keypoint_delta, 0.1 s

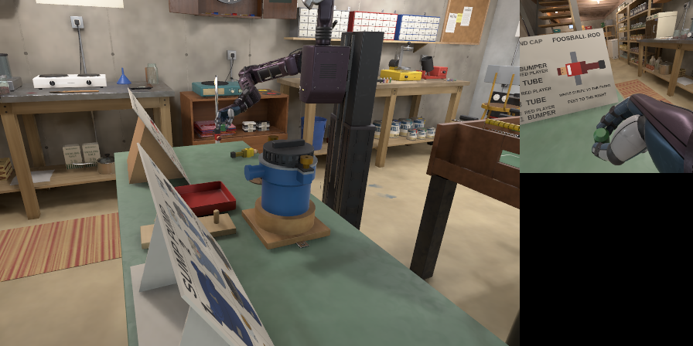R -145 339 1362, -12 69 -72, -99 0 17, 16, tips 12 22 104, 20 50 106, 5 51 105, -9 34 50, -18 33 45. Base. Camera 1245, 1 37 93, 100 -3 0

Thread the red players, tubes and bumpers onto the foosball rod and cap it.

R482446512484503505514503501t501513497i499493498m500494498r500500499l500500499 B500500500
